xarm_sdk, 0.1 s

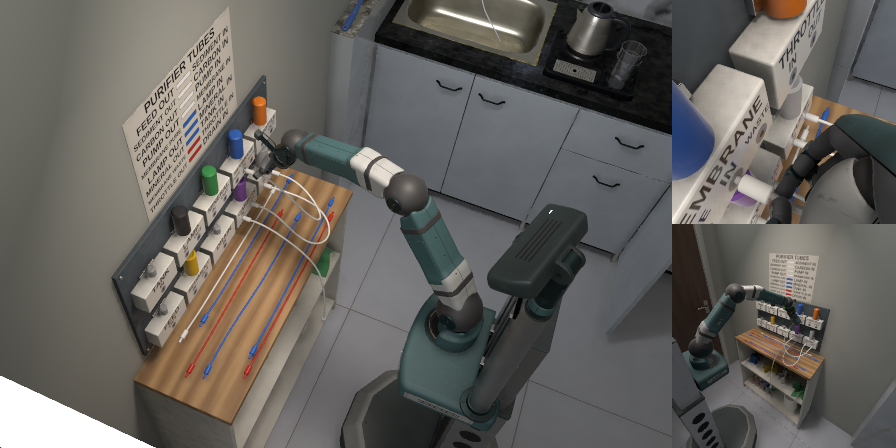R 716 -185 1081, 50 46 -73, 6 -86 -50, 0, tips 18 38 106, 19 53 108, 7 45 63. Base. Camera 115 889 2517, 18 -57 -80, -92 -38 6
arm.set_servo_cartesian([715.6, -184.9, 1080.9, -145.4, -27.4, -13.3])
arm.set_gripper_position(0)
arm.move_thumb(17.7, 37.8, 106.2)
arm.move_index(19.3, 52.8, 108.1)
arm.move_middle(6.7, 45.0, 62.5)
base.move(0.0, 0.0, 0.0)

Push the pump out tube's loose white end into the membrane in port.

arm.set_servo_cartesian([725.1, -184.4, 1079.8, -145.6, -27.4, -13.2])
arm.set_gripper_position(1)
arm.move_thumb(19.6, 53.7, 96.3)
arm.move_index(21.9, 37.8, 98.1)
arm.move_middle(6.7, 44.8, 63.2)
